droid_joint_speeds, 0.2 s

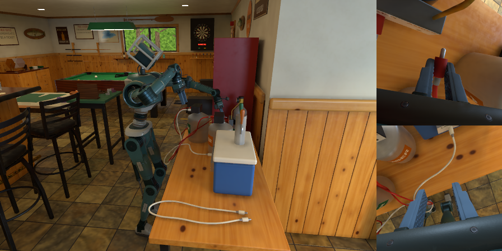R joints 110 60 -75 128 101 -105 78, 364 -229 1227, 30 -4 -95, -14 -99 0, 40. L joints 82 41 -92 75 91 -54 42, 620 198 992, 34 -32 -89, 10 -93 37, 17. Torso joints 485. Base. Camera 581 -1627 1605, -13 93 -36, 99 13 -1

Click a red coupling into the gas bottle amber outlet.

[0.00, 0.00, 0.00, 0.00, 0.00, 0.00, 0.00, 0.64, -0.29, 0.04, 0.11, -0.24, 0.25, 0.10, -0.71, 1.00, 0.000, 0.000, 0.000, 0.00]
